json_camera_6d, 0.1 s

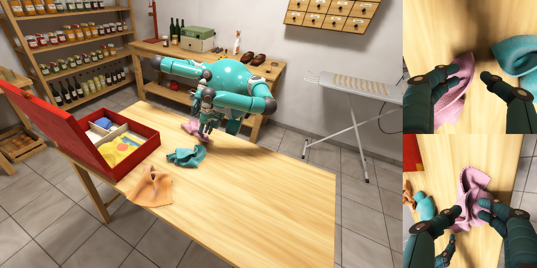R -42 -121 1143, -31 94 16, 37 -3 93, 25, tips 0 -21 145, 12 20 146, -12 20 146. L 21 -1 1031, -5 77 64, -55 51 -66, 32, tips 0 25 145, 12 -24 147, -12 -24 146. Base. Camera 714, 5 -78 -63
{"right": {"position": [-0.042, -0.121, 1.143], "rotation": [-0.876, -0.342, 0.341, 0.374, -0.035, 0.927], "gripper": 0.025, "thumb": [0.000, -0.021, 0.145], "index": [0.012, 0.020, 0.146], "middle": [-0.012, 0.020, 0.146]}, "left": {"position": [0.021, -0.001, 1.031], "rotation": [0.831, 0.385, -0.402, -0.554, 0.511, -0.657], "gripper": 0.032, "thumb": [0.000, 0.025, 0.145], "index": [0.012, -0.024, 0.147], "middle": [-0.012, -0.024, 0.146]}, "base": [0.000, 0.000, 0.000]}

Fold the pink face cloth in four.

{"right": {"position": [-0.046, -0.110, 1.144], "rotation": [-0.888, -0.326, 0.324, 0.349, -0.018, 0.937], "gripper": 0.026, "thumb": [0.000, -0.023, 0.145], "index": [0.012, 0.021, 0.146], "middle": [-0.012, 0.021, 0.147]}, "left": {"position": [0.020, 0.009, 1.039], "rotation": [0.831, 0.388, -0.398, -0.553, 0.505, -0.662], "gripper": 0.032, "thumb": [0.000, 0.025, 0.145], "index": [0.012, -0.024, 0.147], "middle": [-0.012, -0.023, 0.147]}, "base": [0.000, 0.000, 0.000]}
